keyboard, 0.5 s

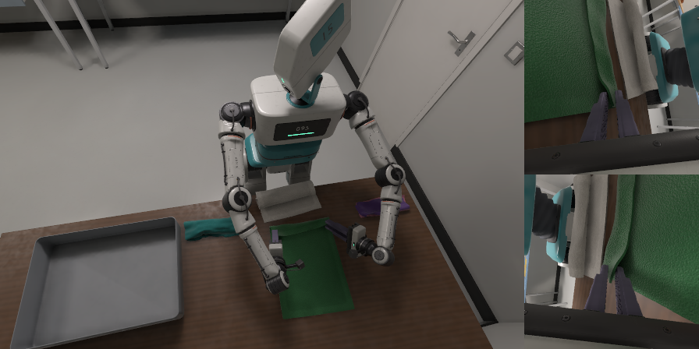R 122 1059 337, 5 59 81, 12 80 -59, 13. L 359 1057 387, -51 56 65, -12 -80 59, 14. Base. Camera 1888, 5 86 51, 100 -6 0

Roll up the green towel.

R> a1 r10 s13 i1 L> d10 r10 s13
